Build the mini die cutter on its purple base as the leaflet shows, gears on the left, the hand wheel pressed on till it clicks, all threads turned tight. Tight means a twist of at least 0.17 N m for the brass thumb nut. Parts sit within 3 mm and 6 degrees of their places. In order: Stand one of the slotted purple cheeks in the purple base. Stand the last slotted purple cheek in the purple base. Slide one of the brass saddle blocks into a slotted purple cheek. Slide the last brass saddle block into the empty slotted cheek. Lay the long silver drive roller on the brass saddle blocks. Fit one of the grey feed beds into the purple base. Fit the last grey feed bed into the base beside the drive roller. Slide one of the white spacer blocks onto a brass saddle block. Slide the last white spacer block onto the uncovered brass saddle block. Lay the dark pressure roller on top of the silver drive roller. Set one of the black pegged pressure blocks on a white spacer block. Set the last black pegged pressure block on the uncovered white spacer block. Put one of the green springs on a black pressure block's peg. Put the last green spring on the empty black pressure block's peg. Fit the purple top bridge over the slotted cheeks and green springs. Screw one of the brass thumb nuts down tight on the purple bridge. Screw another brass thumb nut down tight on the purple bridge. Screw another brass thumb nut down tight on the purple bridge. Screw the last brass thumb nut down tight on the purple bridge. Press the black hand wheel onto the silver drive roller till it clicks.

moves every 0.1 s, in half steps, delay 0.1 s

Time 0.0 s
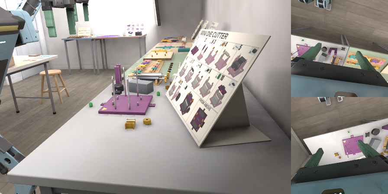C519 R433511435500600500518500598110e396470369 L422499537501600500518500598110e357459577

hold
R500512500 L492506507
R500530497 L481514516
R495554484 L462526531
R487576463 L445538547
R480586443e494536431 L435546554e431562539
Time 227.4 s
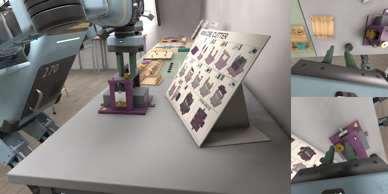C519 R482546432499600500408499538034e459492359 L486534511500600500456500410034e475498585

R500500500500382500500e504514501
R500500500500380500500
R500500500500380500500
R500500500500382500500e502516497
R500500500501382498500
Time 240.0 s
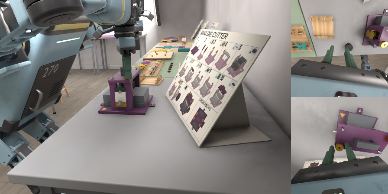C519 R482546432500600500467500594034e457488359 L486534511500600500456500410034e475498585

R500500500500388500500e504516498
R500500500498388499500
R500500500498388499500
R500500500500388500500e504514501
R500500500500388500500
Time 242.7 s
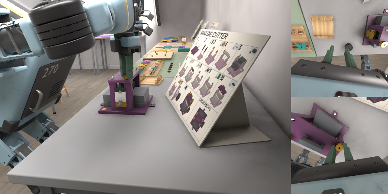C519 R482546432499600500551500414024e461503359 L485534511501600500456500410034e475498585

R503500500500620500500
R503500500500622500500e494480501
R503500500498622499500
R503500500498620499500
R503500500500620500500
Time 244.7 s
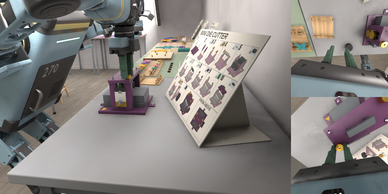C519 R482547432500600500549501587023e457485360 L486534511500600500456500410034e475498585

hold
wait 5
R500496500500538500500e496488502
R500496500500570500500
R502498501500554500500
R502498501
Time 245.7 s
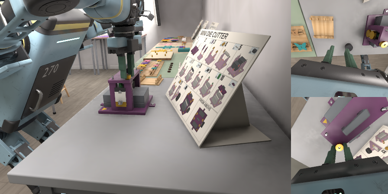C519 R482546432500600499569501572024e456483360 L486534511500600500456500410034e475498585

hold
hold
R500498503500536500500e496486502
R500498503500568500500
R502498501501554498500
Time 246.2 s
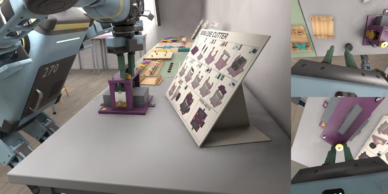C519 R482546432499600499581501558024e456481361 L486534511500600500456500410034e475498585

R502498501
hold
hold
R502498501500538500500
R502498501500568500500e494482505
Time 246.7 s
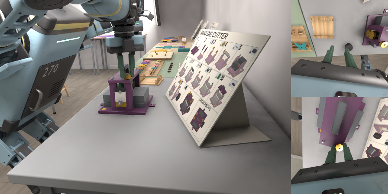C519 R482546432500600499592500538022e455480361 L486534511500600500456500410034e475498585

R502498501500554500500
hold
R503500500501506498500
hold
hold
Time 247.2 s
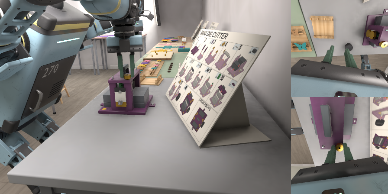C519 R482546432499600500600501506024e455478362 L486534511500600500456500410034e475498585

R503500500500500500510 L508506499500494500503
R503496500 L520512497500484500504
R500484500 L541508495500464500500
R500470497 L562502494500446500503e511492486
R496452489500496500500 L578500493500434500500
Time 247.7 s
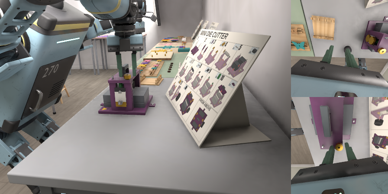C519 R482545433499600500600501505034e454477362 L490536510500600500469500405038e476499584

R491446476500488500500 L584500490500426500500
R482462447500474500500 L588500488500422500500
R472484420500460500500 L588502488501422498504
R465496399500448500500 L588504488501424498500e523490462
R461500389500442500500e427556411 L588512488500424497500
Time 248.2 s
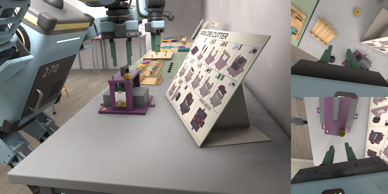C519 R479535422500600500597500524034e446477352 L513536508499600500535500406045e482498576

R459500385499442502500 L590536490500422497500
R459500380497440500500 L592564491498422499500
R460502383497440500500 L587584490500424500500
R460502383499440502500 L583590489501428498500
R461500389499444502500 L566592492500442497500
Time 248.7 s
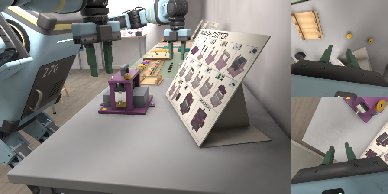C519 R468535391500600500571500571034e422491330 L536548506499600500588500452045e489501565

R465500399499448502500 L546588495500460497500
R473500425497460500500 L526570499498478499500e509528484
R483500452497476500500e459512492 L508548499e505516494
R492498477499490502500 L502524501
R499498494500496500500
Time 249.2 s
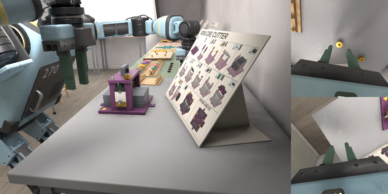C519 R460535368499600500537501593034e402501323 L547567504500600500599500483045e492510558

hold
hold
hold
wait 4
R500502500
hold
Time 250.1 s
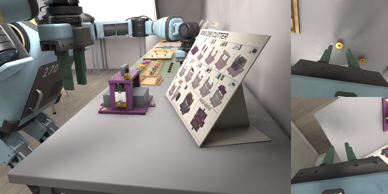C519 R460534368499600500536501593034e401501323 L547568505500600499598499483045e492510559

hold
hold
L498516503503500500500
L498532506
L498538506
L500534503
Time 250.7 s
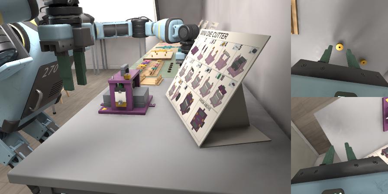C519 R460535368499600500536501593034e401501323 L547572505501600501598500482045e492512559

L500522500
hold
hold
L500500500500500500467
hold
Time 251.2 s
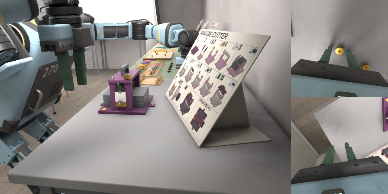C519 R460535368499600500536501593034e401501323 L547576505501600501598500483045e492514559

hold
hold
hold
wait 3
L500482500
L498460499500498500500
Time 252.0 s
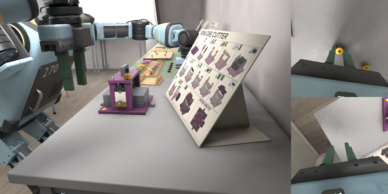C519 R460535368499600500536501593034e401501323 L547576505501600501598500483024e492514559

L494424495500492500500e496460505
L485398486500484500500e496446502
L465382469500468500500e498440496
L447380451502450501500
L433384440502438501500
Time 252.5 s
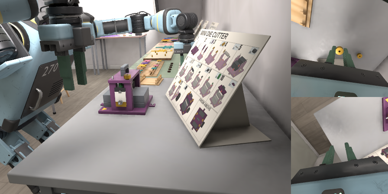C519 R460535368499600500536501593034e401500323 L543555502501600500600499496024e491504559

L426394432500430500500
L421422429499424502500e499452472
L419452428499420502500e499458467
L419478425499420502500e501468466
L419494425500422500500e503474460
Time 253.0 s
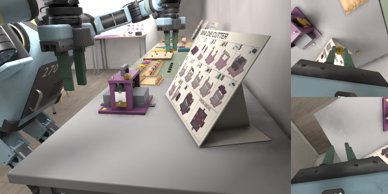C519 R460535368499600500536501593034e401501323 L524532484501600500582499558024e491490553

L419500425500420500500e503474452
L417500424499420502500e501472448
L419500425499420502500e498470446
L418502426499420502500
L418500426498420499500
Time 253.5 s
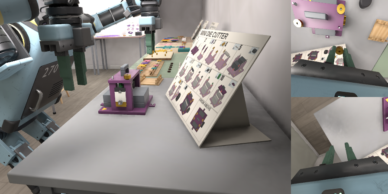C519 R460535368499600500536501593034e401501323 L502531464500600501522499597024e491483540

L419500428498420499500
L420500426499420502500e480460426
L422504427499422502500
L426522432500426500500
L436540442500438500500
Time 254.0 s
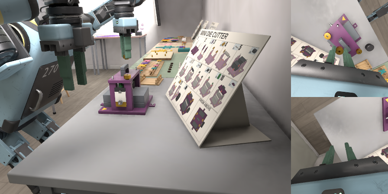C519 R460535368499600500536501593034e401501323 L480531444500600500451500587024e487473520

L457546461497458500500
L478540479497476500500
L492524494
hold
L500500500500500500500
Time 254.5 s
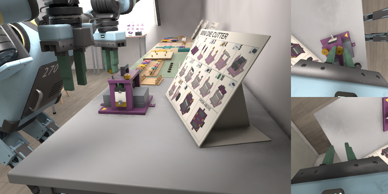C519 R460535368499600500536501593034e401501323 L470541435500600499424500566024e485473509

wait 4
L501500498
L501504498
L501512498
L500518500
L500518500
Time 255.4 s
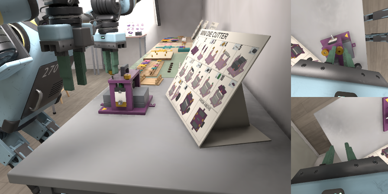C519 R460535368499600500536501593034e401501323 L470542434500600499424500566024e485474509

L502514501
L502508501
hold
hold
L500504500500548500500e504508501
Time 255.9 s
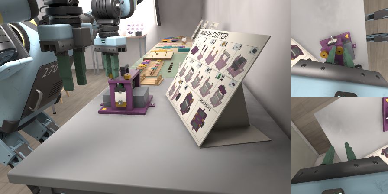C519 R460535368500600500536501593034e401501323 L470545434500600499425500566024e486475509

L500504500500596500500
L500504500500616500500
L502504501500616500500e514534501
L502504501500616500500
L500504500500618500500e511530498
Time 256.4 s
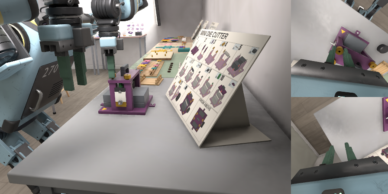C519 R460535368499600500536501593034e401501323 L470545435500600500502500600024e489481509

L500504500500618500500
L500504500500618500500
L500504500500618500500e508528499
L501504498500618500500
L501504498502618501500e505522496
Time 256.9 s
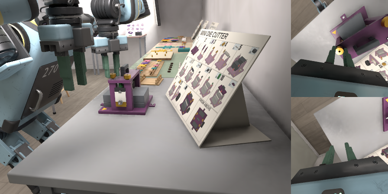C519 R460535368499600500536501593034e401501323 L470545435500600500589500546024e491489509

L501504498502618501500
R501500498 L501504498500618500500
L501504498500620500500e504520495
L501504498500618500500
L501504498500618500500
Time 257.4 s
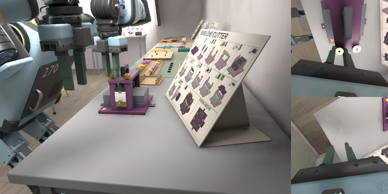C519 R460535368500600500536501593034e401501323 L470545435501600501582500443024e492494508

L501502498500618500500e502518497
L501502498500618500500
L501502498500618500500e503514500
L501502498500616500500
L500502500500618500500
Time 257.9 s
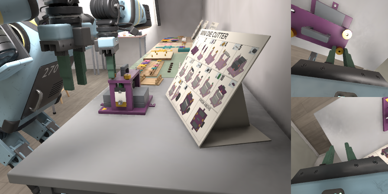C519 R460535368500600500536501593034e401501323 L470545435502600500488500401024e493499507

L500502500502618501500e503516502
L500502500502618501500
L500502500500618500500
L501502498500618500500e502512501
L500502500500612500500
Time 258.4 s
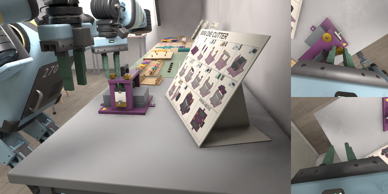C519 R460535368500600500536501593034e401501323 L470545435501600499407501463024e494503507

L500502500500570500500
hold
L503502500500504500500
hold
hold
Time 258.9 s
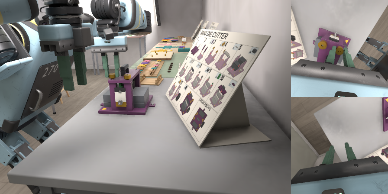C519 R460535368499600500536501593034e401501323 L470545435500600499400500506024e494505507

L503502500500480500510
L503502500500458500500
L500500500500426500500e498488499
L499500502501400498500
L500500500500384500500
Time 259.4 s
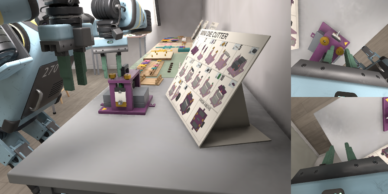C519 R460535368499600500536501593034e401501323 L471546435501600500406501466034e494504507

L498500499500382500500e499484502
L500500500500382500500
L500500500500384500500
L500498500500382500500e500486500
L500500500500382500500
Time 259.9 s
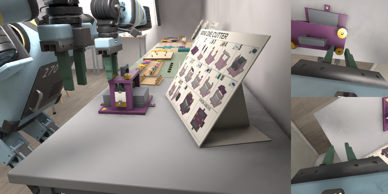C519 R460535368500600500536501593034e401501323 L470546434501600500485500401034e493500507

L500500500500382500500e498482503
L500500500500382500500
L500500500500382500500e496478502
L498500499499382502500
L500500500498382499500
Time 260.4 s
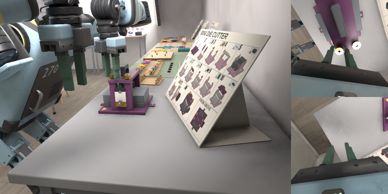C519 R460535368499600500536501593034e401501323 L470546434501600501582500442034e493496507

L500500500500384500500e496480502
L500500500500382500500
L501500498500382500500e493472502
L500500500500382500500
L500500500500382500500
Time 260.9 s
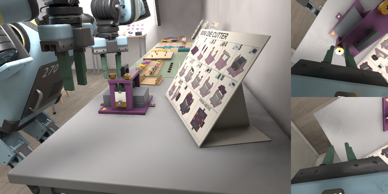C519 R460535368499600500536501593034e401501323 L471546434501600500589499545034e491490508

L499500502500382500500e493476502
L498500499498384499500
L500500500498384499500e490472503
L500500500500384500500
L500498500500382500500e486466499
